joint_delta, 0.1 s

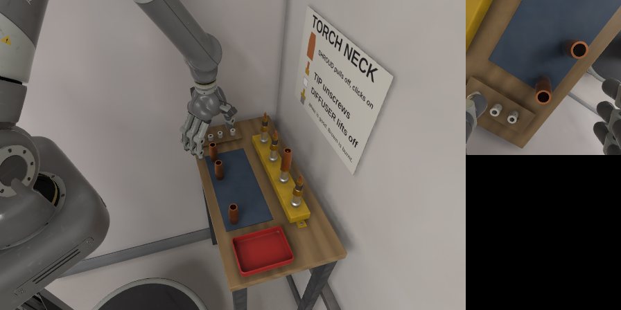R joints -32 45 -23 111 23 36 155, 548 105 974, 0 -1 -100, -100 -4 0, 135, tips 0 -81 176, 30 78 178, 0 77 178, -30 78 179. Torso joints 937. Base. Camera 126 -442 1611, 47 50 -73, 71 -71 -3

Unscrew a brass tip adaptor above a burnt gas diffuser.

R493488486495486523503484t500507500i500488500m500489500r500489500 B500500500
